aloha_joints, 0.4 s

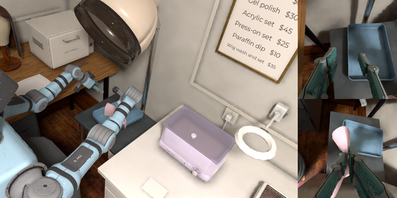R joints 72 -18 31 22 -84 104, 584 82 901, 18 52 -84, 98 1 22, 5. L joints 54 16 50 22 -67 -20, 663 332 826, 64 -9 -77, -15 -99 -1, 45. Torso joints 249. Camera -64 -542 1780, 62 43 -66, 66 -74 14
[0.935, 0.274, 0.879, 0.377, -1.165, -0.350, 0.37, 1.264, -0.318, 0.546, 0.381, -1.469, 1.820, 0.04, 0.249]

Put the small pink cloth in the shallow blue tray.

[0.943, 0.277, 0.886, 0.377, -1.179, -0.347, 0.37, 1.279, -0.318, 0.538, 0.384, -1.473, 1.825, 0.05, 0.208]
